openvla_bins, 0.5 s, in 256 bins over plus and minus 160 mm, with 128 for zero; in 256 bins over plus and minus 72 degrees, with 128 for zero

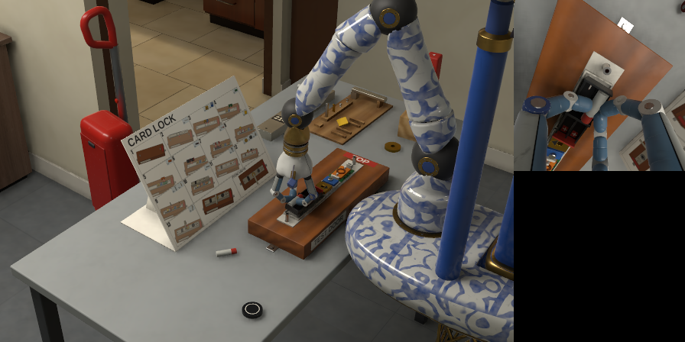R 90 75 1803, -2 83 56, -80 -34 49, 8, tips 0 -19 133, 7 6 133, -7 6 133. Base. Camera 1151, 0 -83 -56

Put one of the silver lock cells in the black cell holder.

128 132 130 128 128 128 0 128 128 128 128 128 128 128 128 128 128 128 128
